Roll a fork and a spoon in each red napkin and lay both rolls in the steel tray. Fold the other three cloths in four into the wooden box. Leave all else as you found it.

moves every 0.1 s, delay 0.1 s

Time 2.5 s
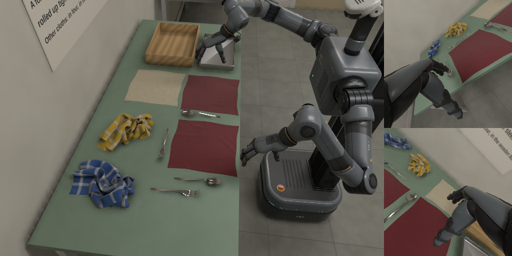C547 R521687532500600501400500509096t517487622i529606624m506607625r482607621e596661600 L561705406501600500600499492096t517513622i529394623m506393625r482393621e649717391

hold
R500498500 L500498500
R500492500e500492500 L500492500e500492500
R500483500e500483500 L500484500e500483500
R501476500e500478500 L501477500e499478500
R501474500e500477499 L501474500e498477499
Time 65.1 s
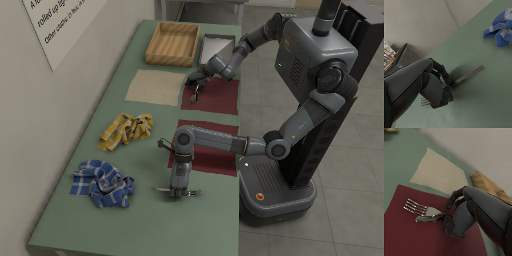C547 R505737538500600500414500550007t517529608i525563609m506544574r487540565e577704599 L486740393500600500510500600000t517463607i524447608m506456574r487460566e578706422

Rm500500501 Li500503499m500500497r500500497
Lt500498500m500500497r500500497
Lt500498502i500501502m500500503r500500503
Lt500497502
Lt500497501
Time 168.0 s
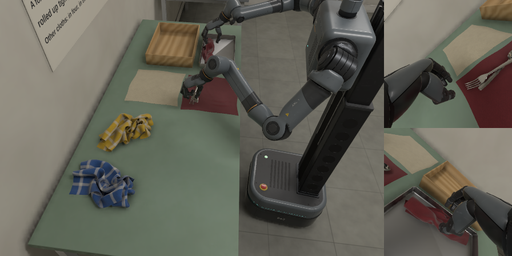C547 R529717624500600500400500509045t517516623i526577625m506577624r485577621e642661629 L500719506500600500599500484027t517475624i525431625m506431625r487460566e580698436

R499518503 L489511505500496500500
R499520504500501500500 L489512505500496500500
R499519504 L489511505500497501500
R500517503 L491510504500497501500
R500515502 L494508503
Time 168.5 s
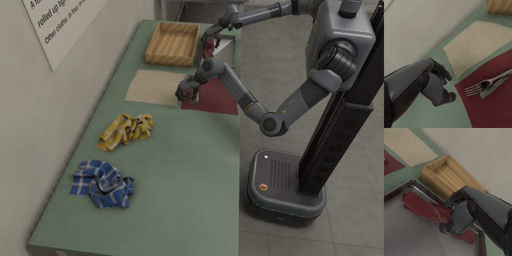C547 R528727626500600500400500510045t517516623i526577625m506577624r485577621e641666628 L495725509500600500600500491032t517477623i526429625m506429625r487460566e578697441

R500513501 L496506502501499500500
R500510500 L497506502
R500509499 L498505502
R500510500 L499506501
R500510500 L499506501
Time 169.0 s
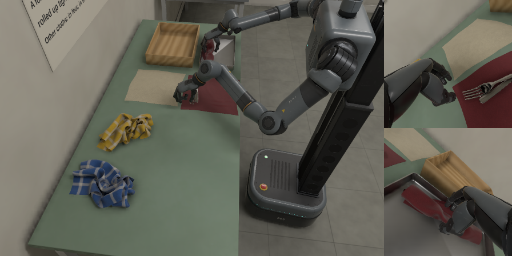C547 R528733626500600500400500510044t517516623i526577625m506577624r485577621e641669626 L493728510500600500600500492032t517477623i526429625m506429625r487460566e578697442

R500510500 L498505502
R500509500 L498504502
R499506500 L499504501
R499503500 L499502499
hold
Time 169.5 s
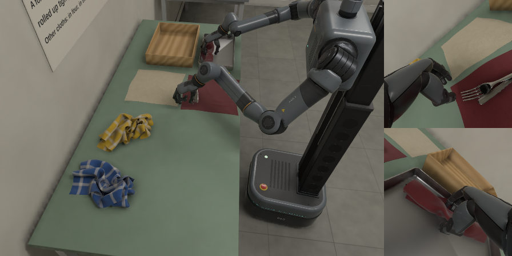C547 R528736626500600500400500510044t517516623i526577625m506576624r485577621e640671625 L493731511500600500600500491032t517477623i526429625m506429625r487460566e578697443

Rm500502501
Ri500499499
Rt500503500i500496499m500498500r500498500
Rt500508500i499491500m500492500r501492500
R499501500t500512500i499489500m500488500r501489500
Rt500511500i499489500m500488500r501489500
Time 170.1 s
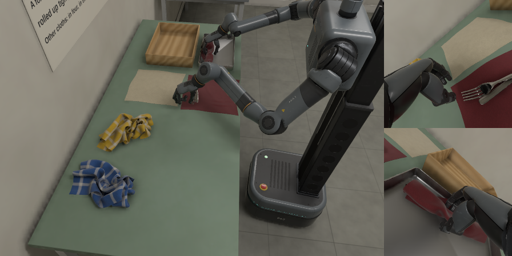C547 R528737626500600500400500510029t517523623i526569625m506569625r485570621e640671625 L492730510500600500600500492032t517477623i526429625m506429625r487460566e578697443

R501501500t500510500m500495500r501489500 L500500501
Rt500508500i500495500m500495500r500495500
Rt500503500i500496500m500496500r500496500
Rt500502500i500499500m500499500
Rt500505499i500498499m500498499r501494500
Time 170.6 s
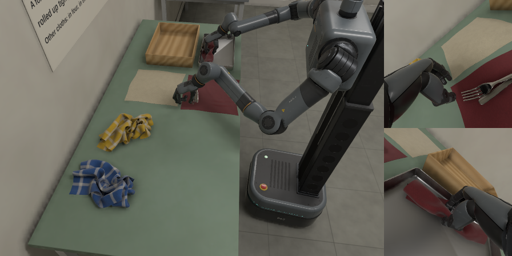C547 R528736626500600500400500510013t517531624i525560625m506561625r486560621e640671625 L492730510500600500600500492032t517477623i526429625m506429625r487460566e578697443

Rt501509498i500496499m500497499
Rt501511497i500494499m500496499
Rt501510497
Rm500497499r500498500
Ri500494498m500497499
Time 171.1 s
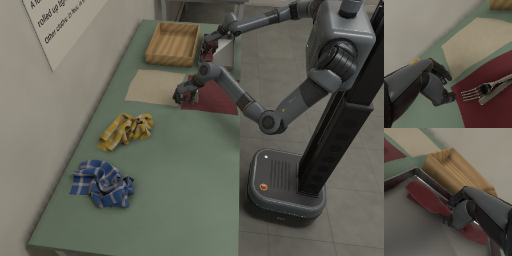C547 R528737626500600500400500510007t517535623i525559625m506559625r487555621e640671625 L492730511500600500600500491032t517477623i526429625m506429625r487460566e578697443

hold
Ri500495498
Rt501506498
Ri500496499
hold
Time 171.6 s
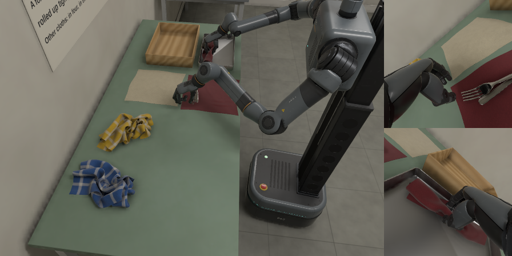C547 R528737626500600500400500510005t517536623i524558624m506558624r487554621e640671625 L492730511500600500600500491032t517477623i526429625m506429625r487460566e578697443

hold
hold
Rt501505499i500497499
hold
hold
Rt500505499r500499500
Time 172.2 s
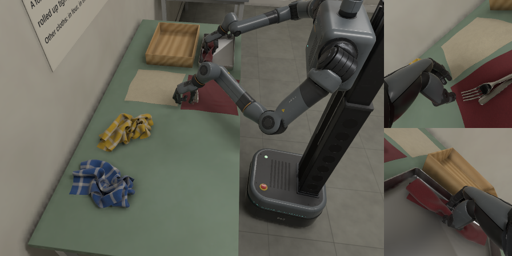C547 R528736626500600500400500510005t517536623i524558624m506558624r487554621e640671625 L492730511500600500600500491032t517477623i526429625m506429625r487460566e578697443

Rt500504499i500498499
Rt500503500m500499500
Rt500502500i500499500
Rt500502500
Rr500498500
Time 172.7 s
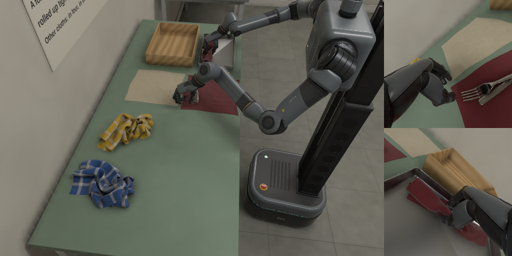C547 R528736626500600500400500510006t517535623i524558624m506558624r487554621e640671625 L492730511500600500600500491032t517477623i526429625m506429625r487460566e578697443

Rt500502500
hold
Rt500502499
Rm500499500
R500500500
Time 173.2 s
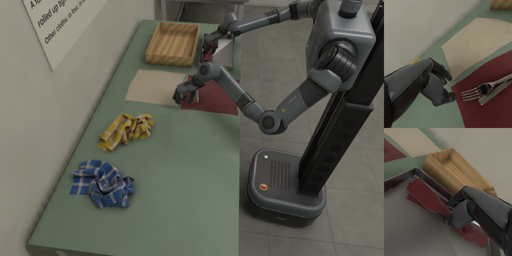C547 R528736626500600500400500510006t517535624i524558625m506558624r487552622e640671625 L492730511500600500600500491032t517477623i526429625m506429625r487460566e578697443

R501499500500501499500
R501496500499501497500t500502500
R501494500499500497500t500501500
R500493500500500497500
R500492500500500497500
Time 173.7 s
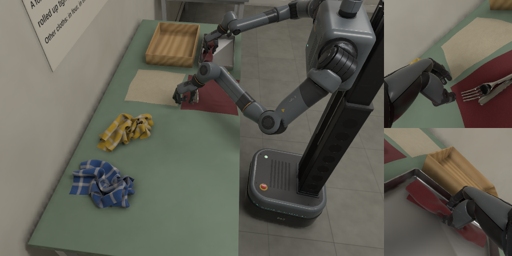C547 R529735626503600499401503510006t517535624i524558625m506557624r487552621e640670626 L492731511500600500600500491032t517477623i526429625m506429625r487460566e578697443

R501492500500500497500
R502492500499500496500
R502491500499500493500
R503491500499500489500
R504491499499500487500
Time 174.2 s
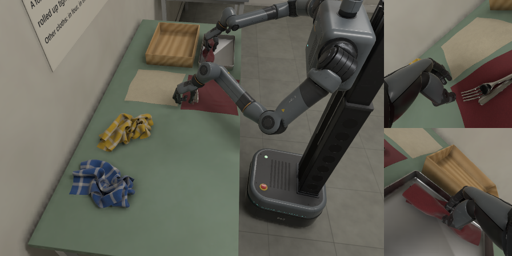C547 R529731627511599499401511511005t517535624i524557624m506557624r487552621e637667627 L492730511500600500600500491032t517477623i526429625m506429625r487460566e578697443

R505490499498499486500
R506489500498499486500
R506489500499500485500
R505490499499500485500t500499500i500502500m500502500r499508500
R505490499498500486500
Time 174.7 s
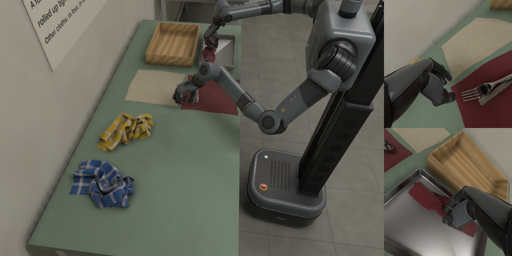C547 R534725626539592496408539509005t517535623i524557624m506557624r487552621e625662626 L492730511500600500600500491032t517477623i526429625m506429625r487460566e578697443

R505490500498500486500
R506491500499500486500
R505492500499500489500
R503494500499500492500
R502497499
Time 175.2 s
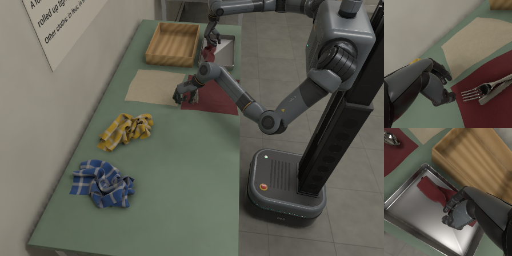C547 R537720626559581494420559508008t517535623i525559624m506559624r486560621e617660624 L492731511500600500600500491032t517477623i526429625m506429625r487460566e578697443

R500499500500500498500
R500500500
hold
R500499499500500501500t500497500i500503500m500503500r500503500
R497497496501500504500t500491500i501509500m500509500r499508500
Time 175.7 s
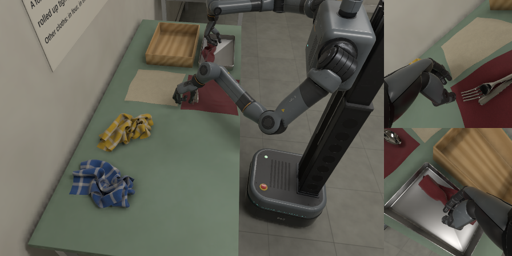C547 R537720626561579493422562508008t517534623i525559624m506559624r486560621e616660623 L492731511500600500600500491032t517477623i526429625m506429625r487460566e578697443

R492495492501500507500t500489500i501512500m500512500r499509499
R487493487501500510500r499508500
R484491483502501513500
R482490481502501515500r500502500
R482490481501500515500e508500503
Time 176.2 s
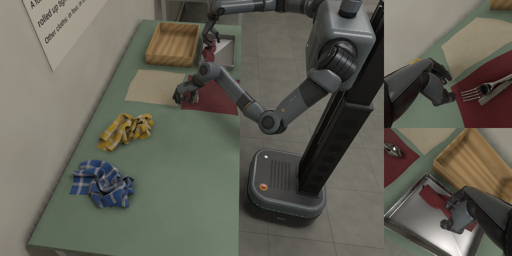C547 R532717621549587495414549510031t516524623i526571624m506571624r485570621e619661624 L492731511500600500600500491032t517477623i526429625m506429625r487460566e578697443

R482491481501500515500
R483492481502501514500
R486493485501501512500
R490494489501500509500
R495497495
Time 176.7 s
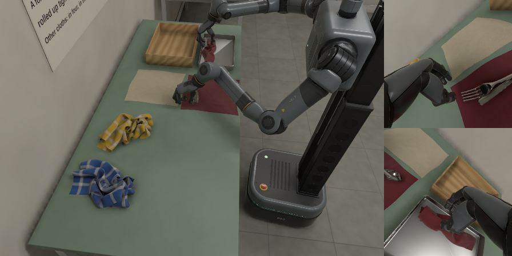C547 R521712611523597497403523511032t516523623i526571624m506571624r485571621e622662625 L492731511500600500600500491032t517477623i526429625m506429625r487460566e578697443

R498499498500500502500
hold
hold
hold
Rt500496501i500505502m500502501r500499500
Rt500485502i501515503m500511502r501488493
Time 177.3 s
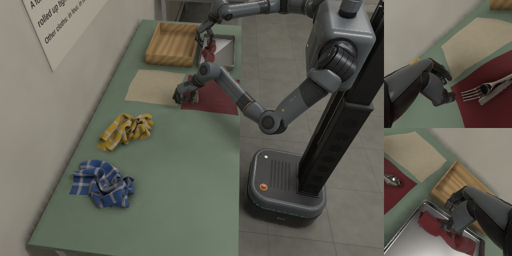C547 R520712610520598498403520511032t516523623i526571624m506571624r485571621e623663625 L492731511500600500600500491032t517477623i526429625m506429625r487460566e578697443

Rt500474501i503527501m500523502r502474477
Rt501472498i503526497m500529500r502472458
Rt501479496i502518496m500524498r500484456
Rr500497473
Rr500501490
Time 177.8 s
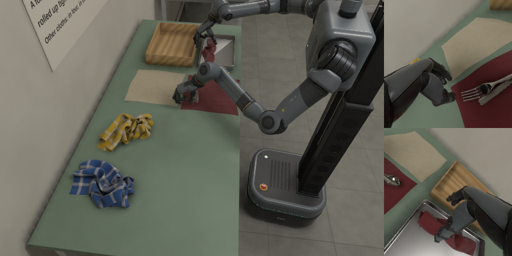C547 R520712610520598498403520511096t517490623i529603625m506605625r487540573e623663625 L492731511500600500600500491032t517477623i526429625m506429625r487460566e578697443

Rr500500497
hold
R500500499t500510502i500496501m500496500
R498501496t500516502i499491501m500490500
R496502491500500501500t500516501i499488501m500488500
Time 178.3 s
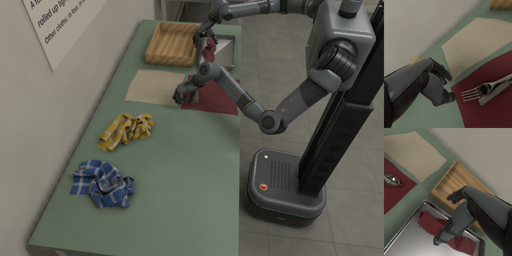C547 R520712609520598498403520511089t517496624i528600625m506602625r487540567e622663625 L492730511500600500600500491032t517477623i526429625m506429625r487460566e578697443

R494502487500501503500t500512500i499490499m500488500 L501501500500501500500
R493503483501501503500t500511500i499491499m500488500
R493503482501500503500t499513500i499489500m500488500
R492503482500500504500i499487500m500488500 L500500499500501500500
R492503483500500504500t500510500i499488500m500488500
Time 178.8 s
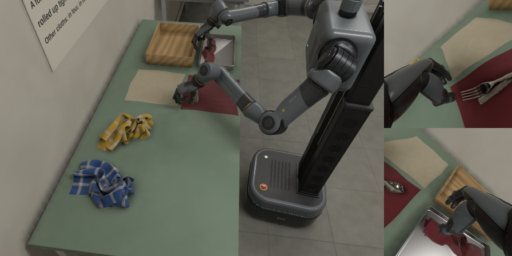C547 R516713600515599498402515512049t517516624i527582625m506583625r487540567e620666622 L493731510500600500600500490032t517477623i526429625m506429625r487460566e578698442

R492504483501500503500t500502500i499489500m500489500 L500500500500501500500
R492503483501500503500t500502500i500495500m500495500
R492503483500500503500t500502500i500497500m500496500 L500500500500501500500
R493503482500501504500t500502500
R493504483501501504500t500500499m500499500 L500500500500501500500
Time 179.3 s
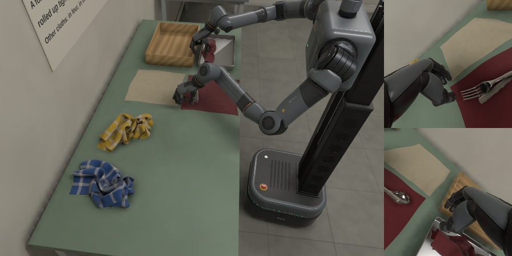C547 R511715592510600499401510513035t517521624i526572625m506572625r487540567e617669620 L493731510500600500599500489032t517477623i526429625m506429625r487460566e578697442

R493504483500500503500t500501500
R492503483500500503500
R492504483501500503500 L500501499500501500500
R493505484501500504500t500501500m500499500
R493506485500500504500 L501500500500501500500
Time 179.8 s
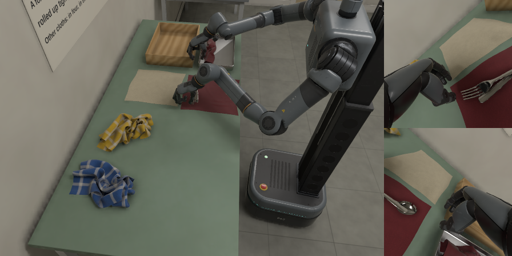C547 R507718582503600500401502513033t517522624i526571625m506571625r487540567e613674615 L493731510500600500599500487032t517477623i526429625m506429625r487460566e578697442

R494509486500500503500e495505494 L501500500
R494511489
R494513490
R495515491
R496516492
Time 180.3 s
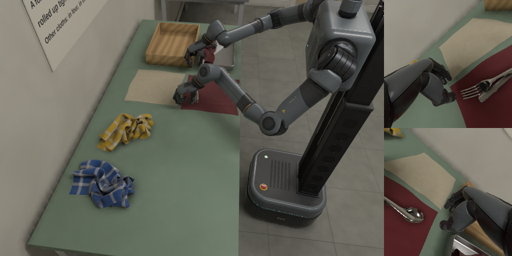C547 R503724576500600500401500513032t517522624i526571625m506571625r487540567e610677611 L493731510500600500599500486032t517477623i526429625m506429625r487460566e578698442

R497517493
R497516493
R497513495
R498508496
R499504498
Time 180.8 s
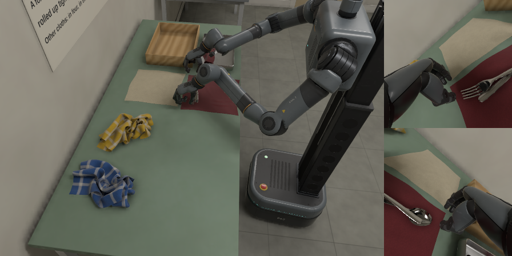C547 R502731573500600500401500513032t517522624i526571625m506571625r487540567e609680607 L493731510500600500599500486032t517477623i526429625m506429625r487460566e578698442

R500501499
hold
hold
R500502500 L500502500
R500503500 L500504500
R500505500 L500506500
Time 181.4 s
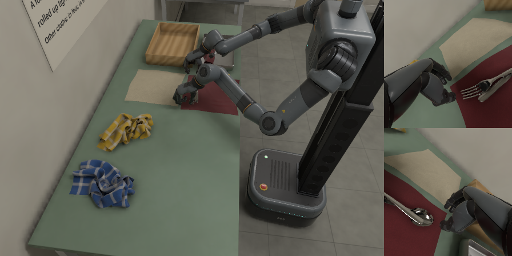C547 R502732572500600500401500513032t517522624i526571625m506571625r487540567e608681607 L493732510500600500599500486032t517477623i526429625m506429625r487460566e579698442

R500507501 L501507500
R500508501 L501508500
R500507500 L500508500
R501507500 L500508500e500499498
R501508500 L501508500
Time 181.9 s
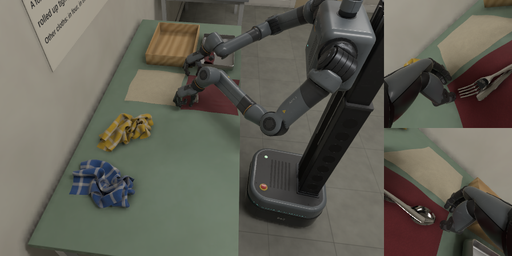C547 R502736573500600500401500513032t517522624i526571625m506571625r487540567e609682606 L493737510500600500599500486032t517477623i526429625m506429625r487460566e579698441

R500506500 L501506500
R500504500 L501505500
Rm500501500
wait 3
R500502500
Lm500499499
Lt500501500
Rt500501500
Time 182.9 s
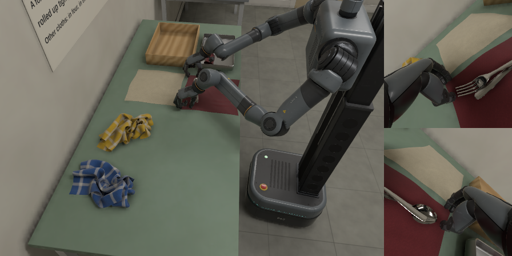C547 R502738573500600500401500513032t517522624i526571625m506571625r487540567e609682605 L493738510500600500599500486032t517477623i526429625m506429624r487460566e580698441

hold
Rt500503500i500497500m500497500 Lt500498500i500502500m500502500
Rt500505500i500495500m500495500 Lt500496500i500505500m500504501
Rt500505500i500495500m500495500 L500502500
R501502501t500505500i500495500m500495500 L501502500t500496500i500505500m500504500
Rt500504500i500495500m500495500 Lt500496500i500505500m500505500
Rt500504500i500495500m500495500 L501502499i500505500m500505500
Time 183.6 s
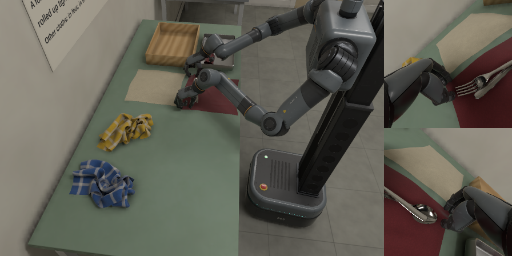C547 R502738573500600500401500513021t517528624i525565625m506565625r487540567e609682605 L494738510500600500599500486023t516473623i525434625m506433624r487460566e580698441

R500502500t500505500i499495500m500495500 L501502499t501496500i500505500m500505500
R501502500t500505500i499495500m500495500 Lt500496500i500505500m500505500
Rt500505500i499494500m500495500 L501502500t500496500i500505500m500505500
Rt500505500i499494500m500495500 Lt500496500i499505500m500505500
R500502501t500505500i499494500m500495500 L501502499t500496500i499506500m500505500
